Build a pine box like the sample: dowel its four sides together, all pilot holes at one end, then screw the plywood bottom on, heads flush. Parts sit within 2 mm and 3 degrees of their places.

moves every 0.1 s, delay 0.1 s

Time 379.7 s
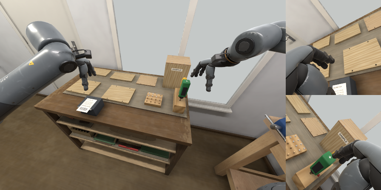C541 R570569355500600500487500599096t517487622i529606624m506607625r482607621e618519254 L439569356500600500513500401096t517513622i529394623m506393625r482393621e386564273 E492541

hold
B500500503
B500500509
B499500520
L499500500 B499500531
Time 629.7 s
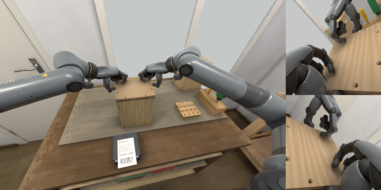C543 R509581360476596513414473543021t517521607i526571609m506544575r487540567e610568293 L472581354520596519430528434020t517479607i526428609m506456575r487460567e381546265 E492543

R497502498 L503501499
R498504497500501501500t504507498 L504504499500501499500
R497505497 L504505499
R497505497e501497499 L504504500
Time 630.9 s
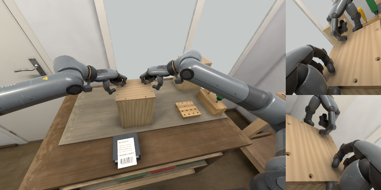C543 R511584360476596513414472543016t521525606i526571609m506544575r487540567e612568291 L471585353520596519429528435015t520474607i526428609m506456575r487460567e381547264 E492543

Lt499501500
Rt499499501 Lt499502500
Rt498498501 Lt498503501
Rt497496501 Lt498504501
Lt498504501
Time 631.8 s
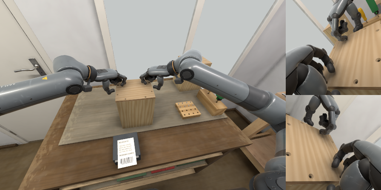C543 R511584360475596513414472544020t517521608i526571609m506544575r487540567e612568291 L471584353521596519430528435020t517479608i526428609m506456575r487460567e381547264 E492543

R495499499502500504500 L505499500
R495499499 L505499500
hold
Rt501501500
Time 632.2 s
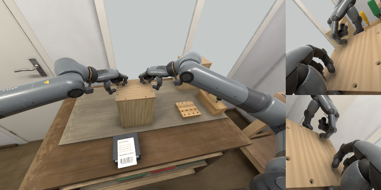C543 R509584360471595515416468543021t516520608i526571609m506544575r487540567e612569290 L473584354524595522431533436021t516480608i526428609m506456575r487460567e381548264 E492543

R499500500 Lt501499499
L501500500500499499500
Rt502502499
Lt502499499
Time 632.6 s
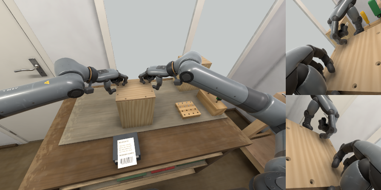C543 R509584360471595515416468543021t516520608i526571609m506544575r487540567e612569291 L473584354524594523431533435021t516480608i526428609m506456575r487460567e381548264 E492543

R501501500 L500500499
R503500500 L497500499
R505500500 L496500499
R505500500 L495500499
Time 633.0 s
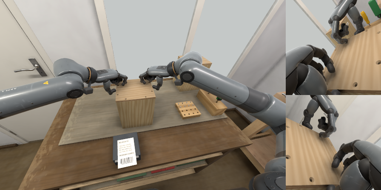C543 R510584360471595515416467543020t518521607i526571609m506544575r487540567e613569290 L472584353524594523431533435020t518479607i526428609m506456575r487460567e380548263 E492543

R503500501 L496500499t499500501
Rt499499501
hold
hold
R502488499 L497495499
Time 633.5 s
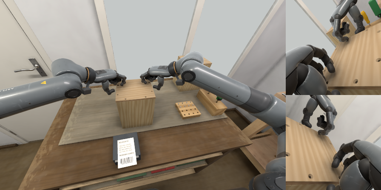C543 R511584360471595515416467543020t518521608i526571609m506544575r487540567e613569289 L471584353524594523432533435020t517479608i526428609m506456575r487460567e380548262 E492543

R504475499 L494490498
R508463500500501499500 L489489497498498498500
R511455501499502499500 L485492496495496496500
R513450501499503499500 L484497496493494494500
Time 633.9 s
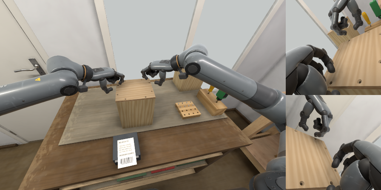C543 R513575360472595516416468543021t517521608i526571609m506544575r487540567e613565290 L468581353525594522433533434020t517479608i526428609m506456575r487460567e379546260 E492543

R514448501499504499500 L485500496492493492500
R515448501498504498500 L485502496491493492500
R516448500498504498500 L485502496491493492500
R520451501498505498500e499476501 L485503496491492492500
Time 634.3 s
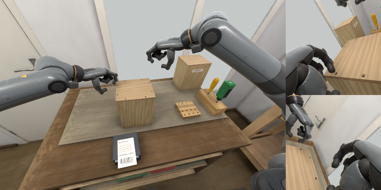C543 R519553361474595515418470548021t517521608i526571609m506544575r487540567e613556292 L462581351533593514443532424020t517479608i526428609m506456575r487460567e377544254 E492543

R527457501498507497500 L486503495491492492500
R535467501497510496500 L487502495492493493500
R543477502496512496500 L487502496493494493500
R548487503496514495500 L492501498495496496500
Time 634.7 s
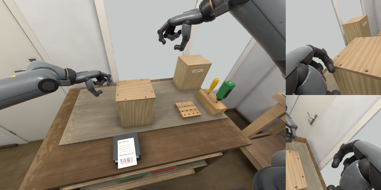C543 R530535361480597514422475558021t517521608i526571609m506544575r487540567e613547292 L456582348543590506456527415020t517479608i526428609m506456575r487460567e376542249 E492543

R552495504496515495500
R553499504496514495500
R553499503496513495500
R552500503496512495500e508488478
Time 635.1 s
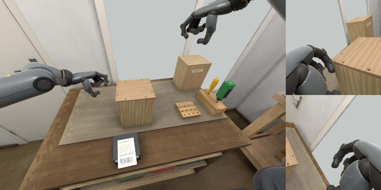C543 R553531362489599512435484574021t517521608i526571609m506544575r487540567e618542283 L454582348546589504460525412020t517479608i526428609m506456575r487460567e376542247 E492543

R553500503496510496500e507487478
R553500503497508497500
R554500503498506497500
R553502503499505497500
